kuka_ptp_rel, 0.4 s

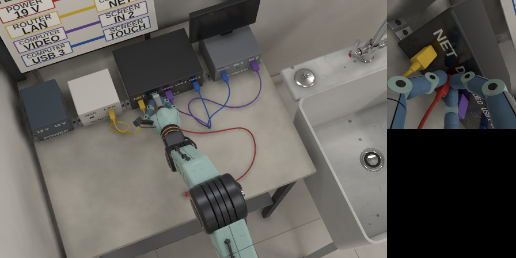R joints 5 35 104 4 -35 58, 690 -75 63, 90 -13 -41, 9 -88 47, 8, tips 0 -15 145, 5 3 144, -12 7 145. Torso joints 182. Base. Camera 82 145 1454, 31 -18 -93, -48 -88 1

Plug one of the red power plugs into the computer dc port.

PTP_REL {A1 -0.11, A2 -1.67, A3 2.46, A4 0.11, A5 -0.83, A6 -0.03}
GRIP(23.2)
SET_thumb({thumb_x 0.0, thumb_y -0.7, thumb_z -0.5})
SET_index({index_x 1.3, index_y 1.3, index_z 0.2})
SET_middle({middle_x -3.2, middle_y 1.6, middle_z 1.1})
